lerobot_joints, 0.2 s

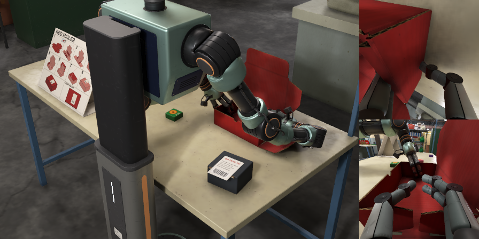R joints 25 8 40 91 -94 -31, 503 -82 85, -1 100 -8, 99 1 11, 10, tips 0 -14 145, 12 13 147, -12 13 146. L joints -2 -6 97 19 -72 -87, 500 111 24, 40 -40 -83, -1 90 -44, 4, tips 0 8 141, 12 -11 144, -12 -15 146. Torso joints 766. Base. Camera -774 -1049 1048, 56 64 -52, 75 -66 -3
{"right_j1.pos": 25.3, "right_j2.pos": 7.7, "right_j3.pos": 39.8, "right_j4.pos": 90.8, "right_j5.pos": -94.3, "right_j6.pos": -31.5, "right_grip.pos": 8, "right_thumb_x.pos": 0.0, "right_thumb_y.pos": -14.1, "right_thumb_z.pos": 144.9, "right_index_x.pos": 11.5, "right_index_y.pos": 13.5, "right_index_z.pos": 146.5, "right_middle_x.pos": -11.5, "right_middle_y.pos": 13.2, "right_middle_z.pos": 146.1, "left_j1.pos": -1.7, "left_j2.pos": -6.1, "left_j3.pos": 97.4, "left_j4.pos": 19.1, "left_j5.pos": -72.1, "left_j6.pos": -87.5, "left_grip.pos": 3, "left_thumb_x.pos": 0.0, "left_thumb_y.pos": 7.8, "left_thumb_z.pos": 141.1, "left_index_x.pos": 11.5, "left_index_y.pos": -11.2, "left_index_z.pos": 144.2, "left_middle_x.pos": -11.5, "left_middle_y.pos": -14.6, "left_middle_z.pos": 145.7, "t1.pos": 766.0, "forward.pos": 0.0, "left.pos": 0.0, "turn_left.pos": 0.0}

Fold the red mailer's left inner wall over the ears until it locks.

{"right_j1.pos": 25.8, "right_j2.pos": 7.6, "right_j3.pos": 38.4, "right_j4.pos": 90.9, "right_j5.pos": -94.4, "right_j6.pos": -32.0, "right_grip.pos": 8, "right_thumb_x.pos": 0.0, "right_thumb_y.pos": -14.0, "right_thumb_z.pos": 145.0, "right_index_x.pos": 11.5, "right_index_y.pos": 13.9, "right_index_z.pos": 146.5, "right_middle_x.pos": -11.5, "right_middle_y.pos": 12.8, "right_middle_z.pos": 146.0, "left_j1.pos": -4.4, "left_j2.pos": -5.2, "left_j3.pos": 95.8, "left_j4.pos": 23.0, "left_j5.pos": -64.2, "left_j6.pos": -88.8, "left_grip.pos": 0, "left_thumb_x.pos": 0.0, "left_thumb_y.pos": -10.2, "left_thumb_z.pos": 131.1, "left_index_x.pos": 11.5, "left_index_y.pos": 5.1, "left_index_z.pos": 137.2, "left_middle_x.pos": -11.5, "left_middle_y.pos": 4.4, "left_middle_z.pos": 136.7, "t1.pos": 764.9, "forward.pos": -0.1, "left.pos": 0.1, "turn_left.pos": 0.0}
